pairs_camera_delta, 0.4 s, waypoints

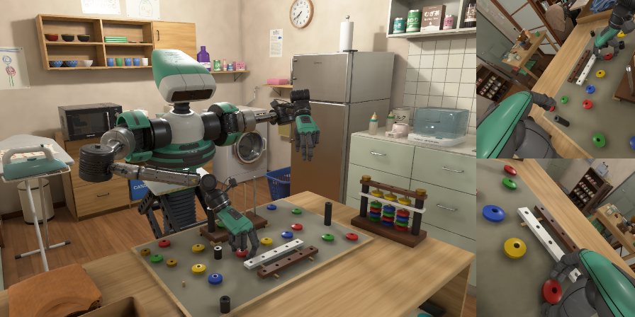R 13 271 994, 2 96 27, 83 13 -54, 40, tips 15 19 125, 24 74 126, 6 74 125, -10 40 66, -21 39 60. L 232 -20 1220, 1 96 27, -11 -27 96, 96, tips 15 12 123, 24 -105 124, 6 -106 125, -10 -40 67, -21 -39 59. Base. Camera 557, -2 -96 -27

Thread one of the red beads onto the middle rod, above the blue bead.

R: position x=+0 y=+2 z=+1 rotation rx=+0.0 ry=+0.1 rz=-0.1 grip=-11 thumb thumb_x=+0 thumb_y=+2 thumb_z=+0 index index_x=+0 index_y=-10 index_z=+0 middle middle_x=+0 middle_y=-5 middle_z=+0 ring ring_x=+0 ring_y=+0 ring_z=-2 little little_x=+0 little_y=+0 little_z=+0 | L: position x=+0 y=-1 z=+0 thumb thumb_x=+0 thumb_y=+0 thumb_z=+0 index index_x=-1 index_y=+0 index_z=+0 little little_x=+0 little_y=+0 little_z=+0 | base forward=+0 left=+0 turn_left=+0.0
